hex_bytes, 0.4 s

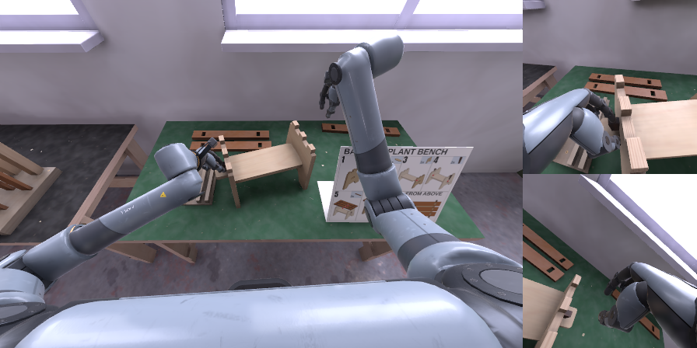R 218 343 518, 0 100 1, -5 -1 100, 16, tips 16 24 124, 25 69 125, 6 44 75, -13 40 67. L -149 487 390, 49 86 15, 52 -15 -84, 13, tips 17 -26 123, 25 -67 125, 6 -44 75, -13 -40 66. Base. Camera 1442, 0 81 59, 100 0 0

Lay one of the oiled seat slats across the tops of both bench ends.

800800800800800800D4C80080080080080080080080080080080080078A7D46F177F9617F5DC0800800800800800800800800800800800800800800800
